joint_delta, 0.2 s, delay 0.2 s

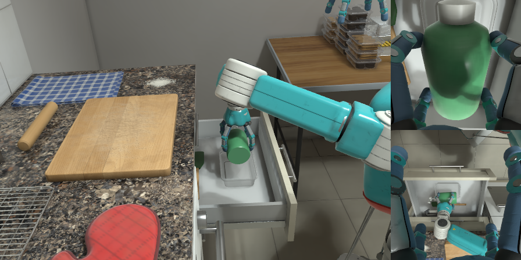R joints 155 38 -85 78 148 -103 -11, 291 -1 535, 0 0 -100, 0 100 0, 126, tips 0 -73 123, 72 0 123, 0 72 123, -72 0 123. L joints 108 44 -106 84 -70 66 -35, 544 167 128, 1 1 -100, 2 -100 -1, 95, tips 0 54 123, 52 0 123, 0 -55 124, -56 0 124. Torso joints 262. Camera -122 949 795, 63 -58 -52, -70 -71 -7

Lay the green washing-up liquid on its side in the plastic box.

R500500500501500500500500 L487490502483505504484485t500477498i464504493m502535495r536504495
